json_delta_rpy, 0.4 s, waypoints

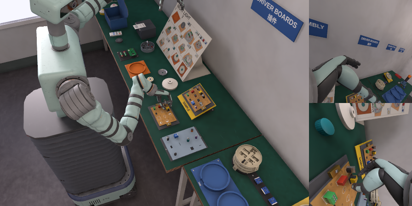R 455 -88 38, 12 -56 -82, 99 8 9, 12, tips 12 22 105, 13 57 106, 5 36 61. L 522 79 495, -9 -89 -44, -100 10 1, 81, tips 13 10 103, 18 -89 104, 3 -89 105. Base. Camera 142 -865 1056, 19 62 -76, 95 -31 -1

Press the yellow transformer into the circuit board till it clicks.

{"right": {"position": {"x": -13.7, "y": 1.1, "z": 6.5}, "rotation": {"roll": -0.2, "pitch": 1.1, "yaw": -0.8}, "grip": 0.15, "thumb": {"thumb_x": 0.1, "thumb_y": -0.3, "thumb_z": 0.0}, "index": {"index_x": 0.0, "index_y": -0.1, "index_z": 0.0}, "middle": {"middle_x": 0.0, "middle_y": -0.1, "middle_z": 0.6}}, "left": {"position": {"x": -0.1, "y": -0.1, "z": 0.0}}, "base": {"forward": 0.1, "left": -0.1, "turn_left": 0.0}}
